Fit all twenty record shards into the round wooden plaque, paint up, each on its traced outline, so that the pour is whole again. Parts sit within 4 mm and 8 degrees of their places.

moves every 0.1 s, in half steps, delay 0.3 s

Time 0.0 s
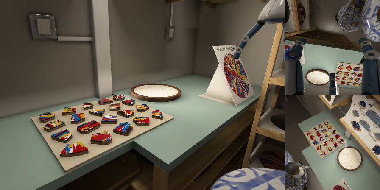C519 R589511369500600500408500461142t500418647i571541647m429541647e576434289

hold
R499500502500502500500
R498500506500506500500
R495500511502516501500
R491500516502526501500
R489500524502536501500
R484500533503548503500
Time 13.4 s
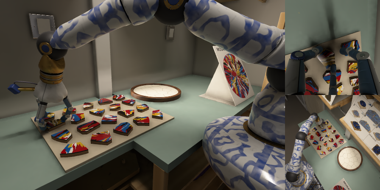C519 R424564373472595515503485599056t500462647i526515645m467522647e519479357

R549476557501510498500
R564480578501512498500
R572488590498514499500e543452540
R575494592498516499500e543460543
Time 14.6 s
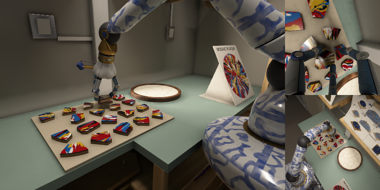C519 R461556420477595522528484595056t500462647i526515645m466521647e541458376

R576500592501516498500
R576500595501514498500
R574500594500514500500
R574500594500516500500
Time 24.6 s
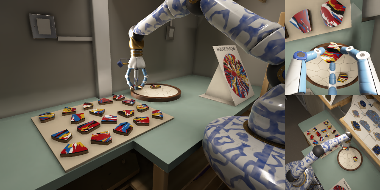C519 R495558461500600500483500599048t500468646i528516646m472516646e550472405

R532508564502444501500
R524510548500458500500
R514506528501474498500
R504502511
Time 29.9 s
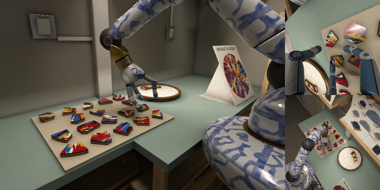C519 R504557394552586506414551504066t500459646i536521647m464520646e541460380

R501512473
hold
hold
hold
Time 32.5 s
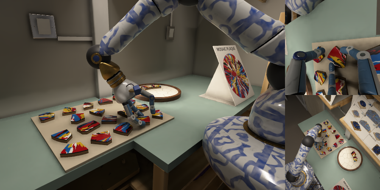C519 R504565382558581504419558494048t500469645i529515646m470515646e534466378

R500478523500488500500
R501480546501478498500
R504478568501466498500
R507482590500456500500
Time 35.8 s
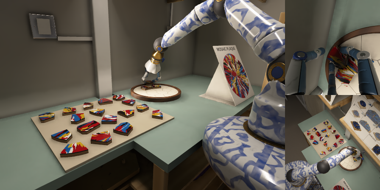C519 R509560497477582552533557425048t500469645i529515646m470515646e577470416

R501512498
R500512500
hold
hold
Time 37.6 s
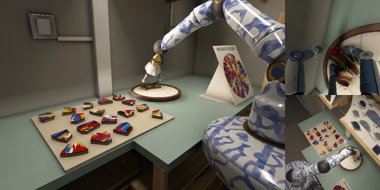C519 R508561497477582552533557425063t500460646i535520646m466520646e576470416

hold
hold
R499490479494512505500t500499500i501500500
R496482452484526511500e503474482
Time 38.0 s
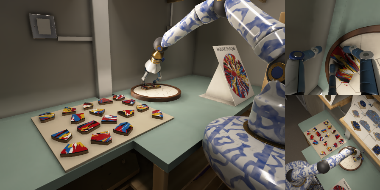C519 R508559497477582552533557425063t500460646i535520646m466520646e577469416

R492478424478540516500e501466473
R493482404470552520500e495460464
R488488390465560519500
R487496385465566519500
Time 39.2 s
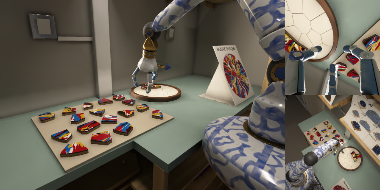C519 R503555435493598517421505439064t500460646i535520646m466520646e570450393

R494534422482550497500
R494536445487534498500m499500500
R496522472491518498500
R499508492
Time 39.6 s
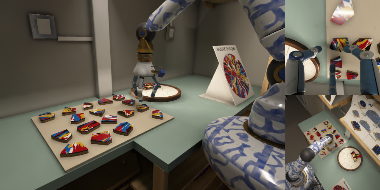C519 R501560414499600503402499481064t500460646i535520646m466520646e564449388

hold
hold
R500508503
R500516503
R499518502
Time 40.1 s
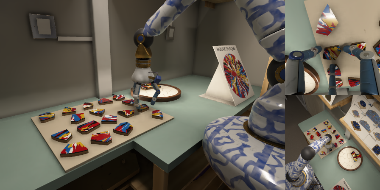C519 R501563410500600500401500489065t500460646i535520646m465520646e562450388

R499516502
hold
R500502500
hold
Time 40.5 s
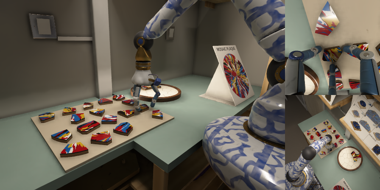C519 R501567410500600499401500489065t500460646i535520646m465520646e561452390

hold
Rt500505500i496498500m504498500
hold
Rt500505500m504498500
Rt500505500i496498500m504498500
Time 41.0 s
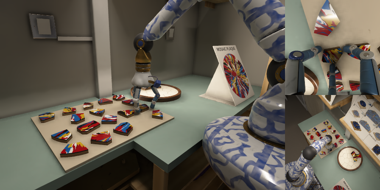C519 R501567410500600500401500489064t500460646i535520646m465520646e561452390

Rt500505500i496498500m504498500
Rt500505500m504498500
Rt500501500i498499500m502499500
Rt500504498i494497498m506496498
Rt500505498i493496498m507496498
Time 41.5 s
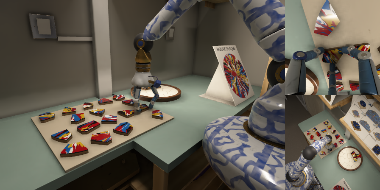C519 R501567410500600500401500489052t500467646i530517646m470517647e561452390

Rt500507498i492496498m508495498
R500492500
R500478500
R503472502500504500500
R506476509500510500500
R510482523500524500500
R520480540500540500500
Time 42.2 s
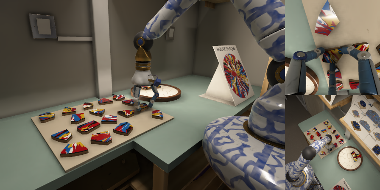C519 R501564410500600500401500490051t500468646i530517646m470517647e562450389

R527480553500556500500
R532484564500570500500
R536490572500578500500
R537494573500580500500i493495499e508508519
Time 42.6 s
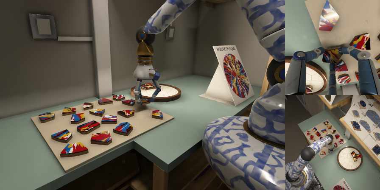C519 R504560417499600500401499513051t500468646i530517646m470517647e565449388

R536498572501578498500
R536500572501578498500
R536500572500580500500
R537500573500578500500
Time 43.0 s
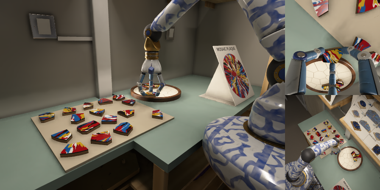C519 R512558433500600500426500567051t500468646i530517647m471517647e566451392

R537498573503578500500
R536500572503578500500
R536500572500578500500
R537502573500580500500
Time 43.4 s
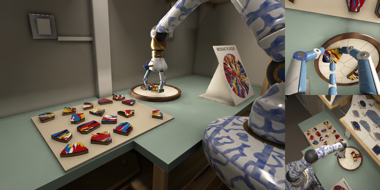C519 R520558449500600499478501597051t500468646i530517647m471517647e565454396

R535506569503576500500
R532506564503570500500
R526506555500558500500
R520508540500542500500
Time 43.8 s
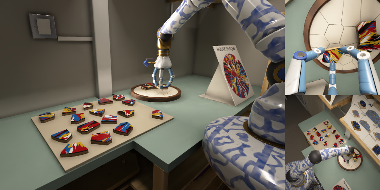C519 R528558466500600499538501592051t500468646i530517647m471517647e564460403

R513506522503526500500
R506502509503512500500
hold
hold
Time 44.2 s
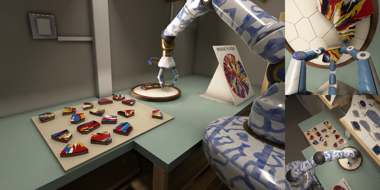C519 R533560477500600499571501570051t500468646i530517647m471517647e563466408

hold
R500504497503498500500
R500510497504498501500
R500514497504498501500
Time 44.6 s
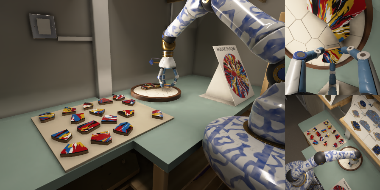C519 R533560477500600500573500568051t500468646i530517647m471517647e563466408

R498518499t500505499i493495497
R500516500
R500512500
R500506500
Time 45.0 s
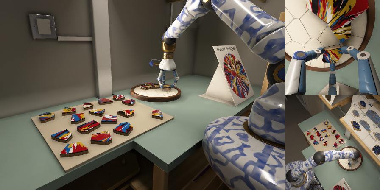C519 R533563477500600502572498569051t500467646i530517647m471517647e562466407

hold
hold
Rt500503499i496498499m504498499
Rt500501500i500500501m501500500
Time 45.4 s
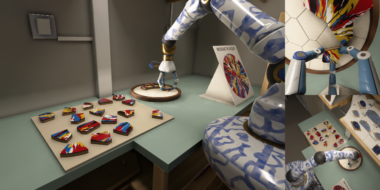C519 R533565477500600502572498569054t500466647i531517647m470518647e562466408

Rt500499500i501500500m499500500
Rt500498500i501501500m498501500
Rt500497500i502501499m498501500
Rt500497500i502501500m498501500
R500500500t500496500i503502500m497502500
Ri502501500
Ri501501500
hold
R500492500
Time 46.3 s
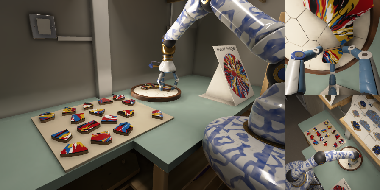C519 R533565477500600502572498569062t500461647i534519647m466520647e562466408

R500476500
R500474500
R501486498
hold
R500500500
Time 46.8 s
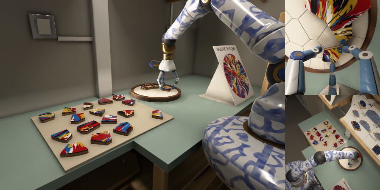C519 R533562477500600503572498569062t500461647i534519647m466520647e563465407

hold
R498494489496496499500t500502499i498499499m503498499
R493484470491488498500t500506499i493496499m507496499
R486480442487478498500t500501500i498499500m502499500
R480482417482468497500t500504499i495497499m505497499
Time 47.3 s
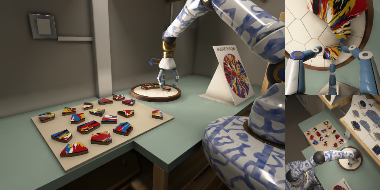C519 R533561477500600502572499569062t500461647i534519647m466520647e563465406

R478488403477462497500t500498501i502502501m498501501
R477494395474460498500
R477498392473460499500t500498501i503502501
R473498389470458503500m498501500e504488488
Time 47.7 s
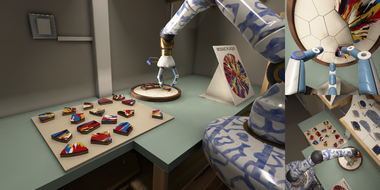C519 R530557462502600492557506582052t500465646i529516646m471517646e563459401

R473500389469458504500
R475502391469460504500
R473502389468460509500
R475502391469462511500
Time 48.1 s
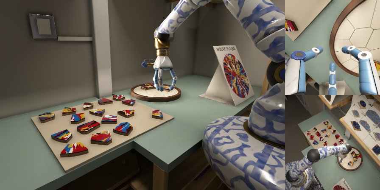C519 R525557437507596473529523593057t500463647i532518647m468518647e563456397

R478506393469464511500
R478512400470466513500
R480518417474472511500
R486520439481480508500
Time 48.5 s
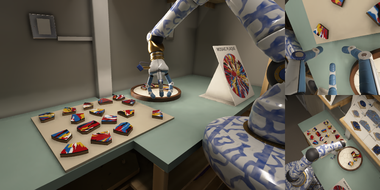C519 R520557412512589456499545590058t500463647i532518647m468519647e562455395

R492518461488488506500
hold
R500500497
hold
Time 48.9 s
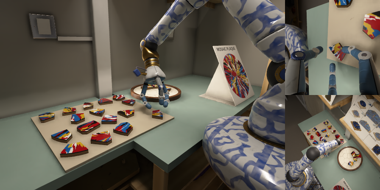C519 R516561395516582445479558579058t500463647i532518647m468519647e559457396

R500500500
R499506502
R500514503497500500500
R500518503
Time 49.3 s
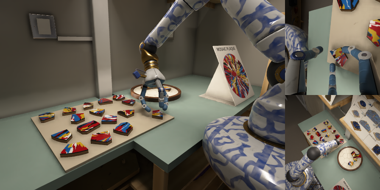C519 R516561394516581444478558578058t500463647i532518647m468519647e559457396

R500516503
R500510500
hold
hold
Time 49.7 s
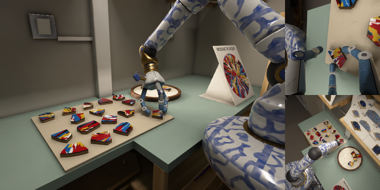C519 R516565395516580443478559577058t500463647i532518647m468519647e558460398

hold
R500500500t500506500i495497500m505497500
R500502500t500512500i490494500m510494500
Rt500513500i489494500m511494500
Rt500503499i498499499m502499499
Rt500502499i495498498m505498498
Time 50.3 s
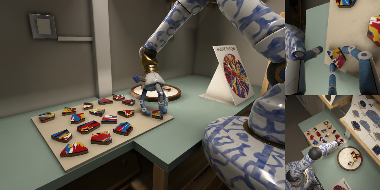C519 R516565395516581443478559578053t500466647i530517647m470517647e557460398

Rt500501498i494497497m507497497
Rt500505498i492496497m508496497
hold
Rt500502500i492498498
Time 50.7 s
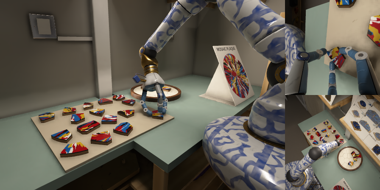C519 R516566395516581443478559578040t500474646i526514646m474514647e557460398

R500498500
R500484500
R500470500500498500500
R498472509500494500500
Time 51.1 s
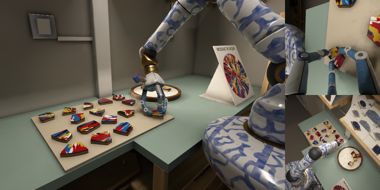C519 R516566395516581443478559578035t500478645i525511646m475512646e557460398

R496478522500486500500
R492480544498470499500
R486480565500454500500
R482484584501438498500
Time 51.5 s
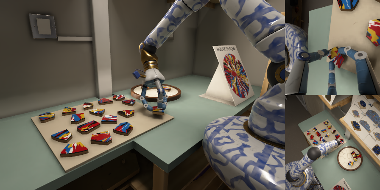C519 R515560396517581444475559577035t500478645i525511646m475512646e558459397

R479490597501428498500
R477496603501426498500
R480500603501426498500
R478500601501424498500
